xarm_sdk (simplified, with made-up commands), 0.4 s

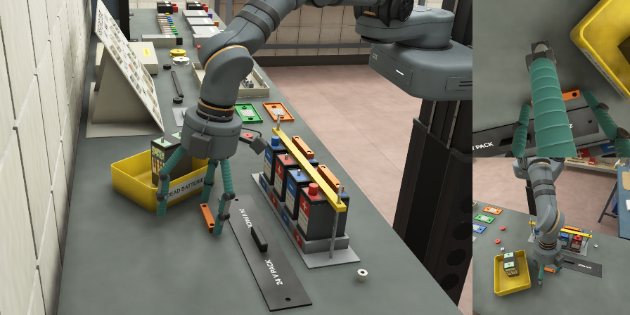R 658 334 19, 17 0 -99, 54 -84 9, 110. Camera 779 1178 561, -20 -87 -45, -98 21 4
arm.set_servo_cartesian([658.2, 334.0, 18.7, 174.6, -8.0, 33.6])
arm.set_gripper_position(733)

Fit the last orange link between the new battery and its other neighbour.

arm.set_servo_cartesian([658.2, 334.0, 16.7, 175.1, -8.2, 33.5])
arm.set_gripper_position(587)
